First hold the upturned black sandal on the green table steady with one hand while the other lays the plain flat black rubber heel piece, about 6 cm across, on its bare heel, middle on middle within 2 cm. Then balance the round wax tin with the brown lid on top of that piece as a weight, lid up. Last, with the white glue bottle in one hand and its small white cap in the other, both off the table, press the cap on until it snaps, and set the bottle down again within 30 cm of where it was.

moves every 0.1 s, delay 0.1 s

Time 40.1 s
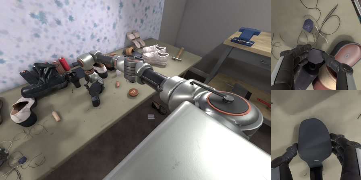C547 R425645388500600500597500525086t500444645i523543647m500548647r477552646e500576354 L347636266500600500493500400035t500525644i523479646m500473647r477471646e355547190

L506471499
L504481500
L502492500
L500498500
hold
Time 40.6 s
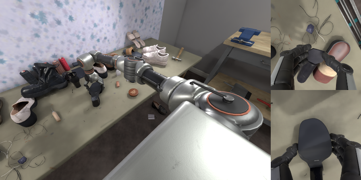C547 R425645388500600500597500525086t500444645i523543647m500548647r477552646e500576354 L348628266500600500493500400035t500525644i523479646m500473647r477471646e356543188

hold
L503494504500502500500
L508487509500504500500
L518482518500507500500
L528480528500511500500
L536486537499513500500
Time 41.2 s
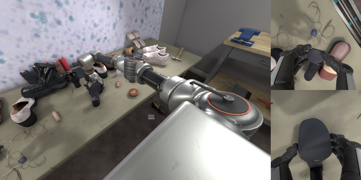C547 R425645388500600500597500525086t500444645i523543647m500548647r477552646e500576354 L358620276500600500479500402035t500525644i523479646m500473647r477471646e356540194

L540495543500513500500e506492546
L543499545500514500500e509494549
L544499545500514500500e511498548
L543500544500514500500e514500549
L543499544501513499500e517500548
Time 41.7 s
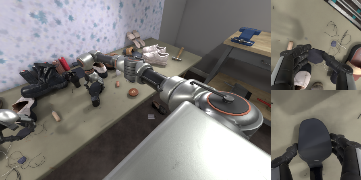C547 R425644388500600500597500525086t500444645i523543647m500548647r477551646e500576354 L379619298499600499457499410035t500525644i523479646m500473647r477471646e362537221

L543499545501513499500
L543499545501514500500
L543500544500514500500
L543499544501514500500
L543499544501514500500
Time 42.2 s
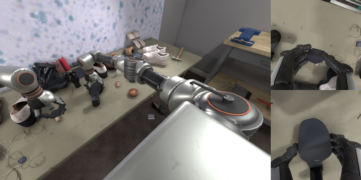C547 R425644388500600500597500525086t500444645i523543647m500548647r477551646e500576354 L403619323500600499434499425035t500525644i523479646m500473647r477471646e376540248

L543500544501513500500
L543504544501512500500
L542509543501511500500
L537518539501507500500
L531525533
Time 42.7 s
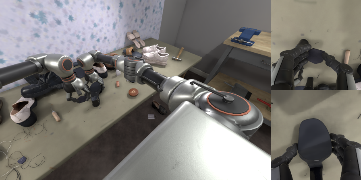C547 R425644388500600500597500525086t500444645i523543647m500548647r477551646e500576354 L429624348501600499420500440035t500525644i523479646m500473647r477471646e400548270

L521523523
L511517514
L504512506
L501509501
L499505501
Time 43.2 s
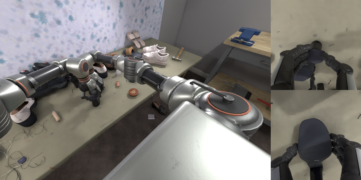C547 R425644388500600500597500525086t500444645i523543647m500548647r477551646e500576354 L434632354500600499420500440035t500525644i523479646m500473647r477471646e410556276

hold
hold
hold
Lt500498499i500497500m500502499r500501499
L500501500t500506500i500490501m500496500r500496500
Lt500511501i500486501m500492500r500493500
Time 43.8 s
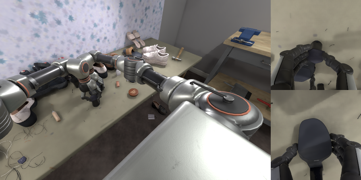C547 R425644388500600500597500525086t500444645i523543647m500548647r477551646e500576354 L433632354500600500420500440036t500526644i523477646m500473646r477471646e410556276

Lt500512501i500487501m500491500
L500500500t500512501i500492500
Lt500506500m500497500
Lt500502500
hold
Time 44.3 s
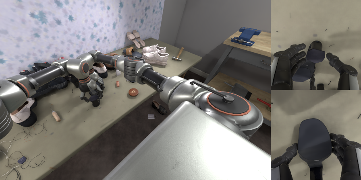C547 R425644388500600500597500525086t500444645i523543647m500548647r477551646e500576354 L433632354500600500420500440056t500538645i523464646m500464646r477465646e410556276

hold
Rt500506501i500499500m500497500r500496500 L500493500t500501500i500499500m500499500r500498500
Rt500501500i500500501m500500501r500500501 L499483499
Rt500499500i500501500m500501500r500501500 L495472491
Rt500498500i500502500m500502500r500501500 L491466479
Rt500498500i500502500m500502500r500502500 L483471463
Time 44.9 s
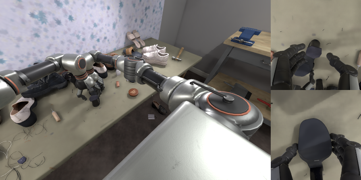C547 R425644388500600500597500525089t500442645i523545647m500549647r477553646e500576354 L431621349500600500420500440058t500539645i523463646m500464646r477463646e403548272

Rt500497500i500503500m500503500r500503500 L477481451e452471464
R500494500t500492500i500513500m500509500r500508500 L474487445
R500486500t500491500i500518500m500513500r500512500 L474489444
R503473499t500494500r500508500 L474489444
R508462499t500498500 L474489443
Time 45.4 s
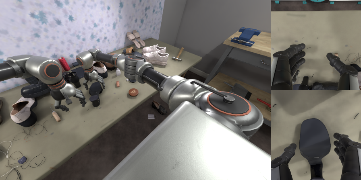C547 R425638388500600500597500525110t500434645i523561647m500561647r477564647e502573355 L418613320500600501420501440058t500539645i523463646m500463646r477463646e379535249

R524462498i500503499 L474489443
R540469495 L475489444
R550480494 L477490448
R555489493 L479491454
R557493493 L484494467e490494467
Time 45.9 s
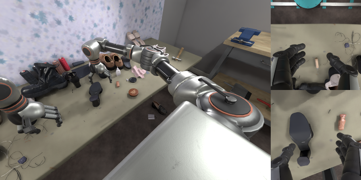C547 R447624385499600501597501525112t500434645i523564647m500563647r477564647e528570366 L405607292500600501420501440058t500539645i523463646m500463646r477463646e364530221

R557493493 L490497480
R558494493t500501500 L496499491
R558496493
R557502493
R554510493
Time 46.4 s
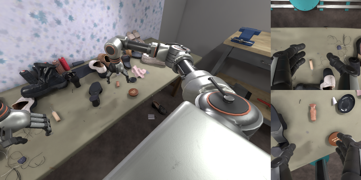C547 R478621381499600501597501525111t500435645i523564646m500563647r477564647e560569367 L402606286500600500420500440058t500539645i523463646m500463646r477463646e362529216

R547517494
R539521495
R527518496
R516512497
R507505499
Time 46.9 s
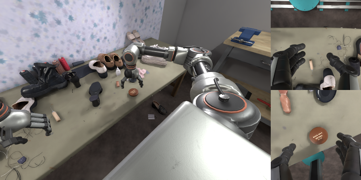C547 R496630378499600500597500525111t500435645i523564646m500563647r477564647e578570363 L402606286500600500420500440058t500539645i523463646m500463646r477463646e362529216

hold
hold
R500508500t500503500i500497500m500499499r500497500
R500516501t500509500i500491500m500493499r500492500
R500527501t500512500i500488500m500489500r500488500
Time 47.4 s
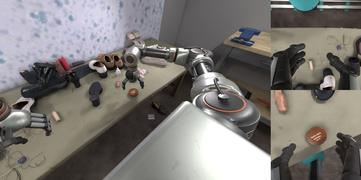C547 R497635379500600500597500525102t500439645i523559646m500559646r477559647e578571362 L402606286500600500420500440058t500539645i523463646m500463646r477463646e363529216

R501534501t500510500i500488500m500488500r500488500
R501530500t500507500i500488500m500487500r500488500
R500519500t500505500i500487500m500488500r500488500
R500509500t500505500i500488500m500488500r500488500 L500500499
Rt500507500i500488500m500501500r500488500
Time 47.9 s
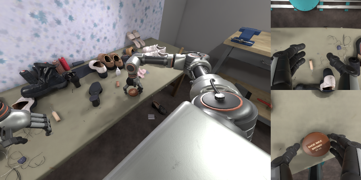C547 R497646379500600500597500525078t500448645i523542646m500544647r477543647e578576362 L402606286500600500420500440058t500539645i523463646m500463646r477463646e362529216

Rt500509500i500488500r500488500
Rt500510500i500489500r500488500
Rt500499500i500500501m500499500r500499500
Rt500505500i500499499m500495500r500499499
Rt500512500i500496499m500491500r500496499
Rt500517499i500492498m500491499r500493498
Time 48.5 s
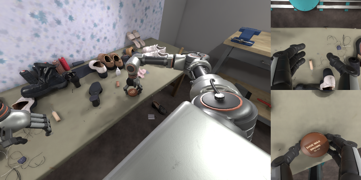C547 R497647379500600500597500525073t500452645i523535647m500543647r477536647e578576362 L402606286500600500420500440058t500539645i523463646m500463646r477463646e362529216

Rt500515499m500493500r500492499
Rt500516498i500489498m500491499r500489498
Ri500490499
hold
Rt500516499r500490499
R500499500
R500495500
R500488500
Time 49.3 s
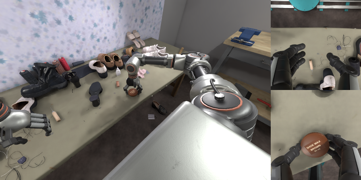C547 R497646379500600500597500525071t500453645i523534647m500542646r477535647e578576362 L402606286500600500420500440058t500539645i523463646m500463646r477463646e362529216

R500478500
R499468500
R499464500
R500466500
R500475500
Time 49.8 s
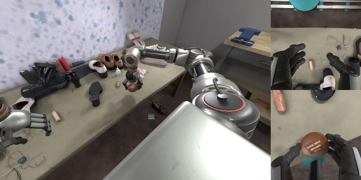C547 R497630379500600500597500525071t500453645i523534647m500541646r477535647e579570362 L402606286500600500420500440058t500539645i523463646m500463646r477463646e362529216

R500484500
R500493500
hold
hold
R494496498
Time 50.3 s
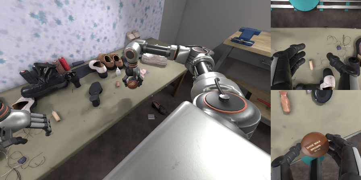C547 R497625379500600500597500525071t500453645i523534647m500541646r477535647e579569363 L402606286500600500420500440058t500539645i523463646m500463646r477463646e362529216

R486492495
R471489491499500499500
R458489486498500499500
R448492483497500499500
R443495481497500499500e443503507
